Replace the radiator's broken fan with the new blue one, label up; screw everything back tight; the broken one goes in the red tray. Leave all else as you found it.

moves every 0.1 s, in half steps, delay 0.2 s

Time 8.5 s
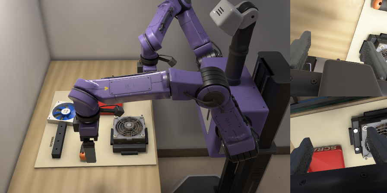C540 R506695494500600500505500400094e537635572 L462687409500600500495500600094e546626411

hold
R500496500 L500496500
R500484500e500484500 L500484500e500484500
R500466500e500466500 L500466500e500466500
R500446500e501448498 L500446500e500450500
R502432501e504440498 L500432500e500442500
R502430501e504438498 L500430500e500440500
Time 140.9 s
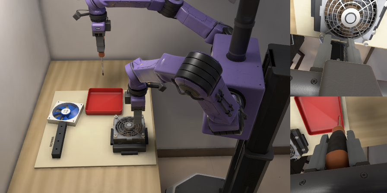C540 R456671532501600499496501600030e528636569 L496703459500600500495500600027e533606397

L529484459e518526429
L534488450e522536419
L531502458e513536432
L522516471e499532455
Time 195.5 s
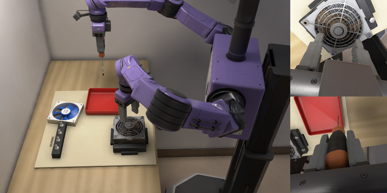C540 R456671532501600499496501600030e528636569 L488704464500600500567500574053e516625388

L501562498e476524506
L503552500e481522504
L503534500
hold
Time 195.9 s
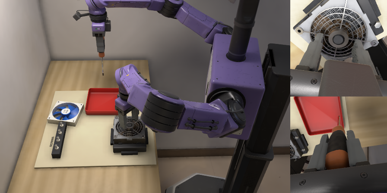C540 R456671532501600499496501600030e528636569 L488713464501600500568500573053e513628389

hold
L500502500502500501478
hold
hold
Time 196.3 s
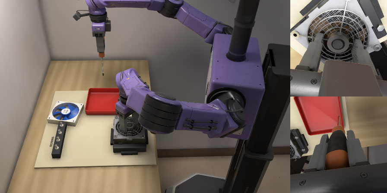C540 R456671532501600499496501600030e528636569 L488717464501600500568500573053e511630390

hold
L500498500
L500492500500500500493
L500484500500500500504
L500478500
L500476500
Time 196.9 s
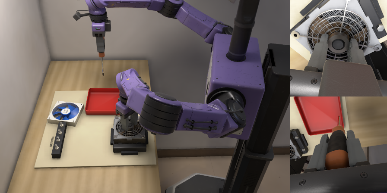C540 R456671532501600499496501600030e528636569 L488716464500600500568500573037e511630389

L500482500
hold
hold
hold
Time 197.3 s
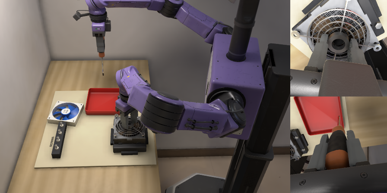C540 R456671532501600499496501600030e528636569 L488713464500600500568500573037e513629389

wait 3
L494486485
L486474464
L470470430e535518438
L458476399e543532421
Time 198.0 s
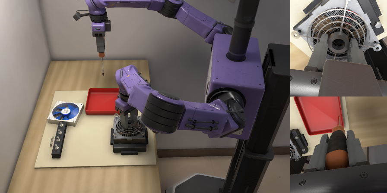C540 R456671532501600499496501600030e528636569 L488712463500600500569500573037e513628389

L447488374498498499500e549548411
L442496362e554554412
L441500356497498500500e554560417
L440500355e555560426
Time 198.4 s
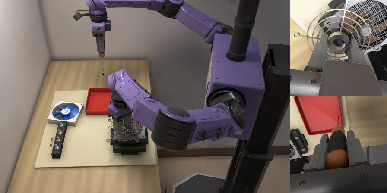C540 R456671532501600499496501600030e528636569 L481709448500600501568499573037e519632378

L441500353e551560436
L440504355e548556446
L445520364e539556457
L450544382497498500500
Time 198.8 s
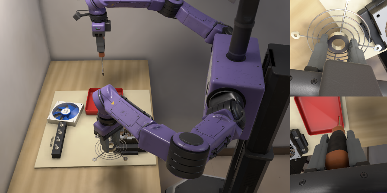C540 R456671532501600499496501600030e528636569 L472708427500600501568499573037e527641366

L466576416
L480600452
L492606478
L498600493
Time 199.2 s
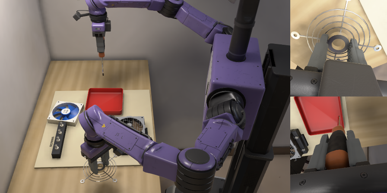C540 R456671532501600499496501600030e528636569 L465715409500600500567500574037e532649360

L501580498
L500558500
L500534500
hold
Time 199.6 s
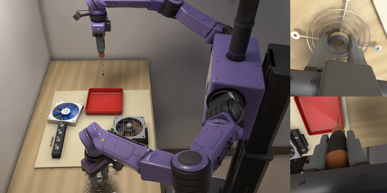C540 R456671532501600499496501600030e528636569 L464730408500600499567500574037e530652361

hold
hold
hold
L500500500500500500515
hold
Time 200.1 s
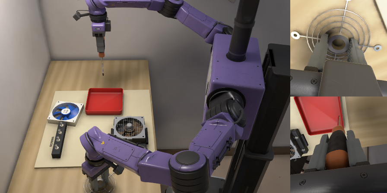C540 R456671532501600499496501600030e528636569 L464733408500600499567500574037e529653361

hold
hold
L502490501
L502470501
L503440505
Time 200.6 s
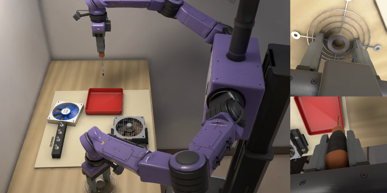C540 R456671532501600499496501600030e528636569 L464733408500600499567500574052e529653361

L505410512e518492491
L509386518
L512372523
L517376538500500500497
